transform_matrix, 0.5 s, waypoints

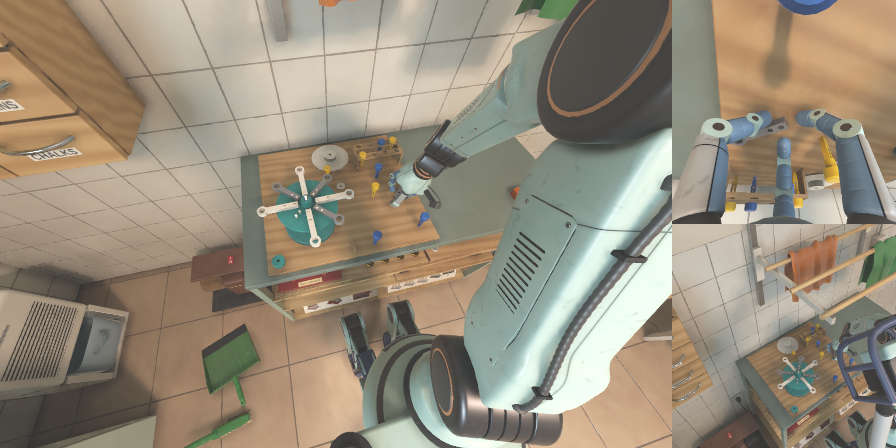R 420 -99 32, 24 11 -96, 21 96 16, 33, tips 0 -25 146, 21 12 146, -21 12 147. Base. Camera 53 194 596, 48 -12 -87, -25 -97 0
matrix: -0.948 0.212 0.238 0.420 0.243 0.963 0.112 -0.099 -0.206 0.164 -0.965 0.032; gripper: 0.033; thumb: 0.000 -0.025 0.146; index: 0.021 0.012 0.146; middle: -0.021 0.012 0.147
base: 0.000 0.000 0.000

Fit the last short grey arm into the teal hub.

matrix: -0.942 0.239 0.234 0.418 0.270 0.957 0.108 -0.102 -0.198 0.165 -0.966 0.055; gripper: 0.034; thumb: 0.000 -0.026 0.146; middle: -0.022 0.013 0.147
